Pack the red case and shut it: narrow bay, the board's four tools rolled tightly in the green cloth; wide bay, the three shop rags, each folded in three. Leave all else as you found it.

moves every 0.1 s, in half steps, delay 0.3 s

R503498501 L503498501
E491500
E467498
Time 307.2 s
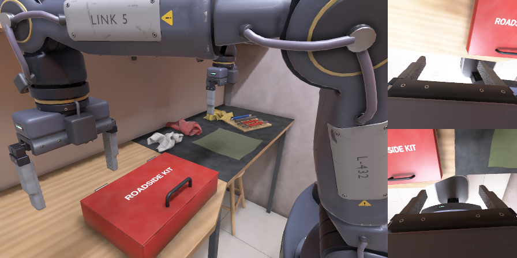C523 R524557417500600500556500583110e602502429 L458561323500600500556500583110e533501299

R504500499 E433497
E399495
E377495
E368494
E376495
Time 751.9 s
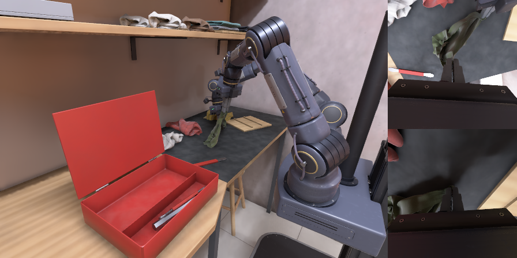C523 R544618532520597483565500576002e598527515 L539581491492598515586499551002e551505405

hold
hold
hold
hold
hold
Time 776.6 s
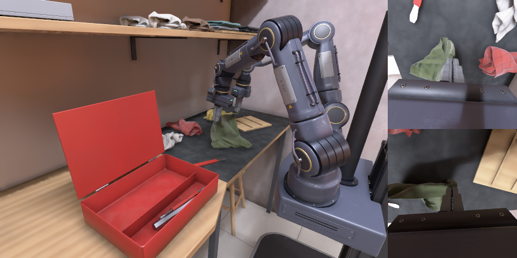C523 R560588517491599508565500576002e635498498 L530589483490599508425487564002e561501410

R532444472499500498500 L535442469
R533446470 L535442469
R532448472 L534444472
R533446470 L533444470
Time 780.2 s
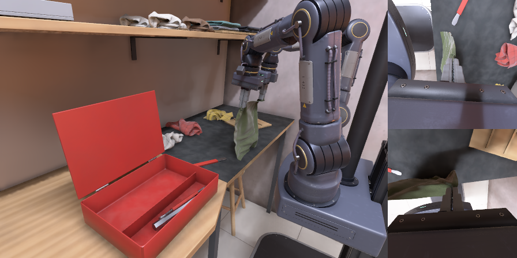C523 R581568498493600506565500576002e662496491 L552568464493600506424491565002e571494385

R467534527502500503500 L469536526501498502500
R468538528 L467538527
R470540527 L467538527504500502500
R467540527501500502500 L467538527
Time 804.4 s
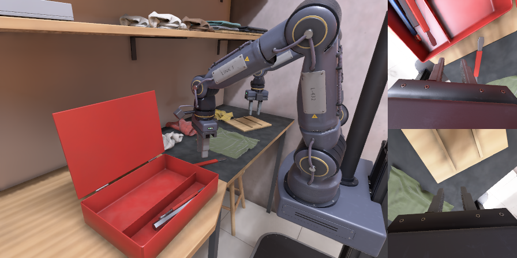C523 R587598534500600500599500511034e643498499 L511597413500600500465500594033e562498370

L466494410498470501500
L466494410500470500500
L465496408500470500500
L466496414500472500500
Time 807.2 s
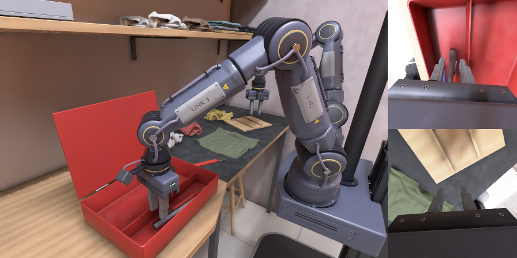C523 R588598534500600500599500510034e644498499 L482611360501600500428500569030e545507367

L503526501
L503528501
L502526499
L502516499
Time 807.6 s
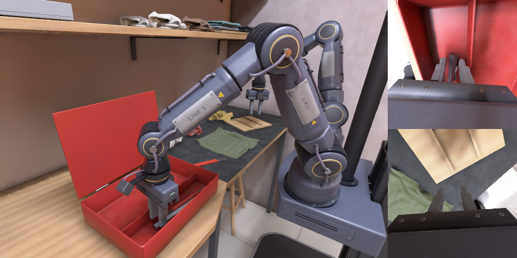C523 R588598534500600500599500510034e644498499 L482617360501600500427500569027e542509367

hold
hold
L501498502499500503473
hold
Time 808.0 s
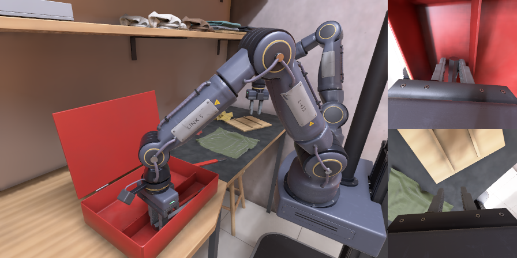C523 R588598534500600500599500510034e644498499 L482623360501600500427500569027e539511368

L502498499500500500500
hold
hold
hold
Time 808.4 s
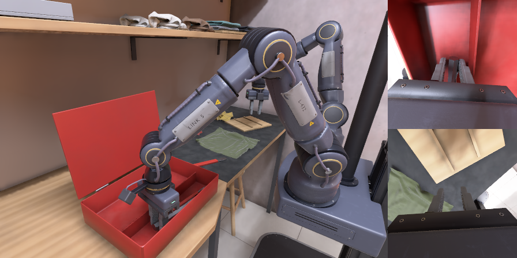C523 R588598534500600500599500510034e644498499 L482623360499600500427499569022e539511368

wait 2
L502496499
L502492499
L503488501
L501486502
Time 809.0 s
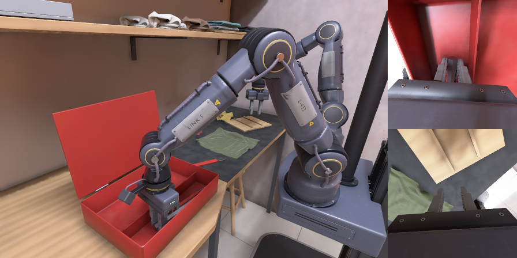C523 R588598534500600500599500510034e644498499 L482623360500600500427500569020e539511368

L503486501
L502486499
L503488501
hold
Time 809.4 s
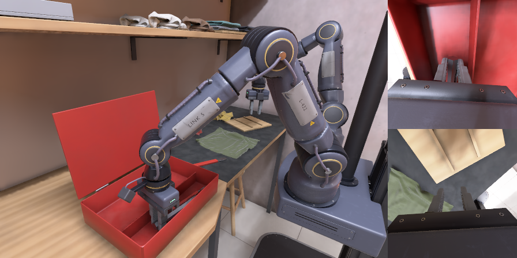C523 R588598534500600500599500510034e644498499 L482621360500600500427500569020e540510368

hold
hold
L502472499
L502446499
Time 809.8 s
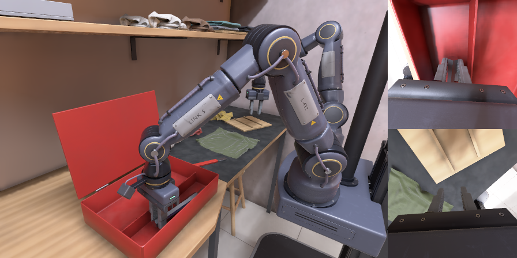C523 R588598534500600500599500510034e644498499 L482619360500600500427500569020e541510368

L502432499
L501432502
L503436505
L509442513
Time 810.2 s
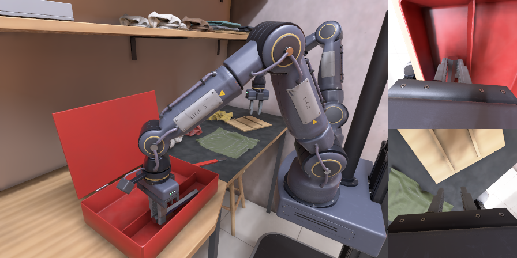C523 R588598534500600500599500510034e644498499 L482614360500600500427500569020e544508367

L519456535
L530476559500498500500
L542490580500496500500
L546494590502496499500
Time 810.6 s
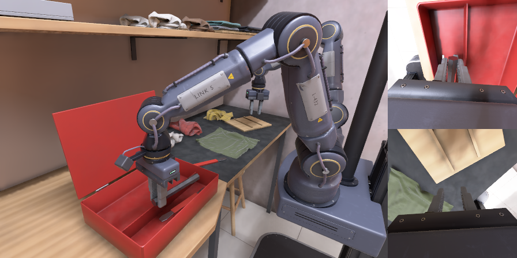C523 R588598534500600500599500510034e644498499 L482601361500600500427500569020e551504367

L548496596502496499500
L548498596
L549498595500496500500
L548498593
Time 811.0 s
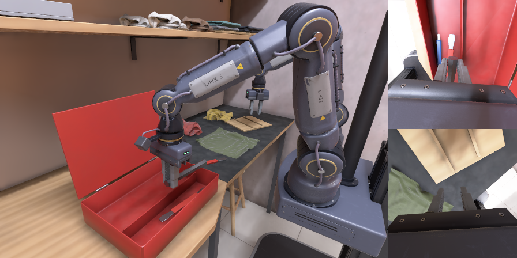C523 R588598534500600500599500510034e644498499 L488598374500600500426500567020e557500368

L548500593502496499500
L548502593
L549506590502498499500
L550508592500498500500
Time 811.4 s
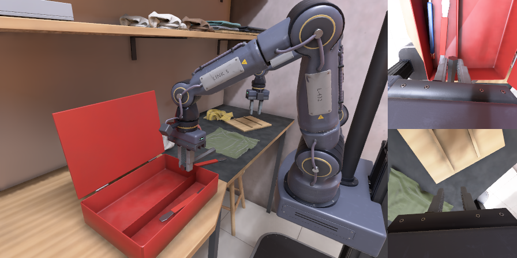C523 R588598534500600500599500510034e644498499 L499598396500600500424500565020e561498369

L551512591
L552516588502498499500
L552518588e481504539
L552520588502498499500e480506545
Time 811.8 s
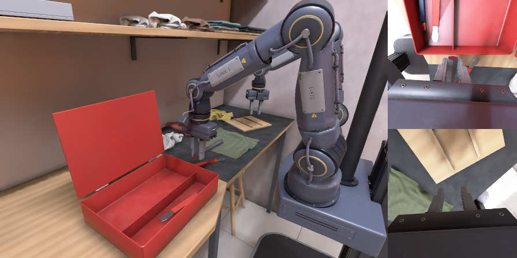C523 R588598534500600500599500510034e644498499 L509599416500600500423500564020e560498374

L553522590
L553522590500498500500
L551520586
L551520586503498501500
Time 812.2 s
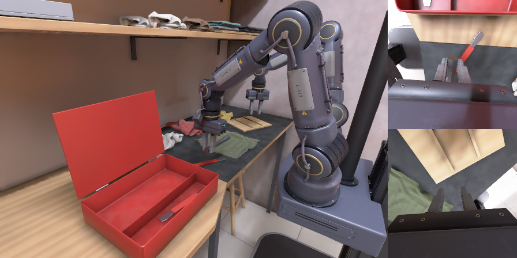C523 R588598534500600500599500510034e644498499 L519603434500600500422500563020e557499382

L552522588
L551520586
L549522583
L545524574502498499500
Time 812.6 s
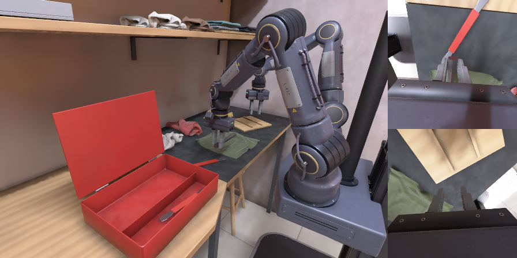C523 R588598534500600500599500510034e644498499 L530608453500600500421500561020e555501397

L535526551
L524530532
L516532520
L514530517
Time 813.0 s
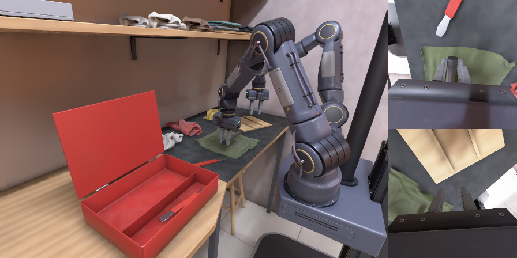C523 R588598534500600500599500510034e644498499 L540613470500600500421500561020e556504412

L508518509
hold
hold
hold
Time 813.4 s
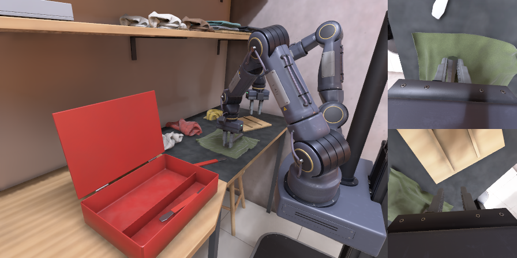C523 R588598534500600500599500510034e644498499 L544620476500600500420500561020e556508420

hold
hold
L499498496
hold
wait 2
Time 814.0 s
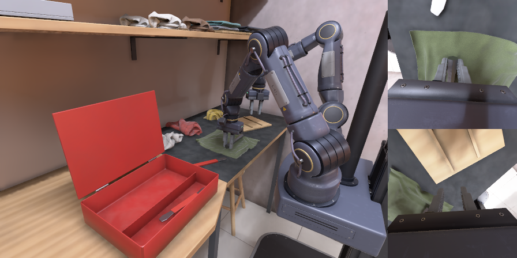C523 R588598534500600500599500510034e644498499 L545621477500600500420500561020e556508420

L500502500
L500506500
L501510497
L501510497
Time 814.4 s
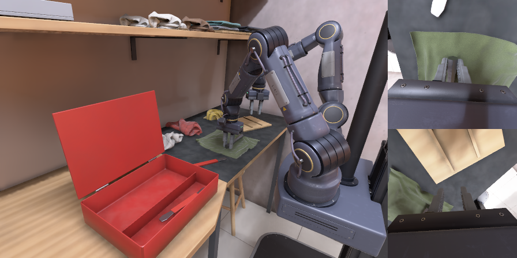C523 R588598534500600500599500510034e644498499 L544621476500600500420500561020e556508420

hold
hold
hold
L501498497500500500510
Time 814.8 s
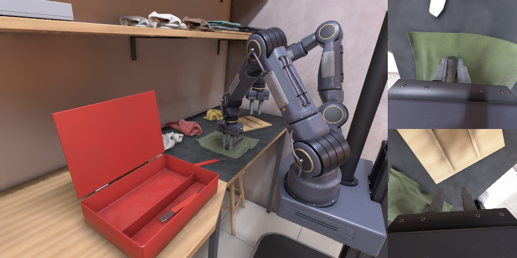C523 R588598534500600500599500510034e644498499 L544623476500600500420500561020e556509421

L501498497500500500505
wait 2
L502500499
Le494502499
hold
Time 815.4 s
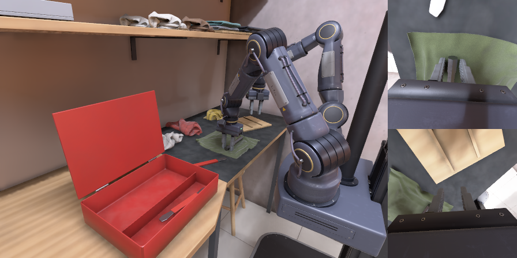C523 R588598534500600500599500510034e644498499 L544623476500600500420500561029e556509421

hold
hold
L502484499
L501472497
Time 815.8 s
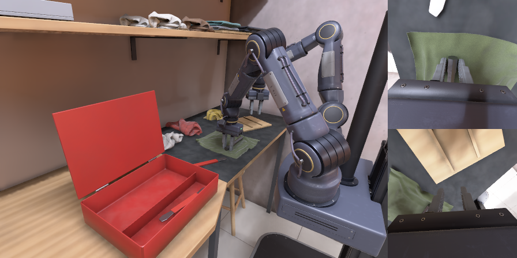C523 R588598534500600500599500510034e644498499 L544623476500600500420500561025e555509421

L502464499
L498466494500502500500
L484474480500508500500
L468482459500516500504
L455490444500522500500
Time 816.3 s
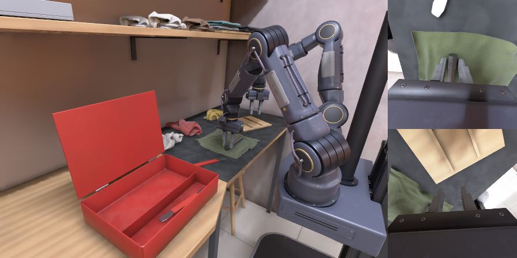C523 R588598534500600500599500510034e644498499 L544619476500600500420500561025e556508419

L448494436500526500506
L444496434498526501500
L443496433499526503500
L445494433500526500500
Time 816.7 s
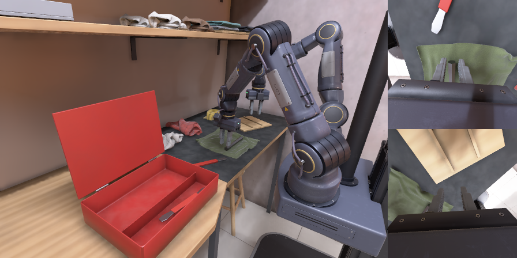C523 R588598534500600500599500510034e644498499 L539614469500600500427500568025e554505411

L444494431500528500503e476500444
L444496431500528500500
L448496436500526500500
L468496459500516500500
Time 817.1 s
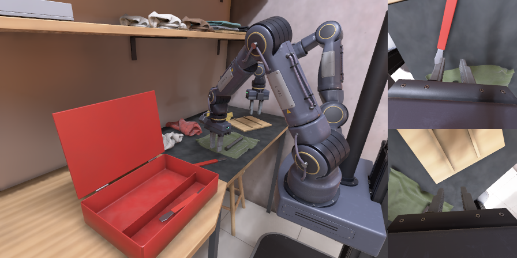C523 R588598534500600500599500510034e644498499 L527614456500600500442500581031e550504400

hold
hold
hold
hold
